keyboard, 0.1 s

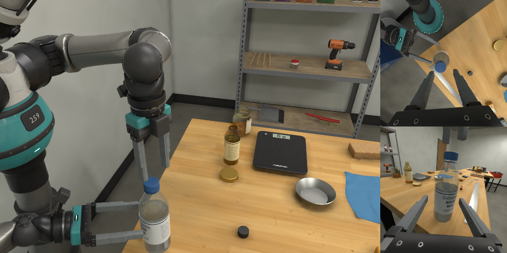R -131 567 513, 96 14 24, 24 -2 -97, 80. L -78 423 521, 2 100 -2, 70 0 72, 48. Camera 659, 0 53 85, 100 1 0

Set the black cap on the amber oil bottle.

R> a11 r2 w13 q1 j1 L> d9 f6 w1 k1 q9 l1
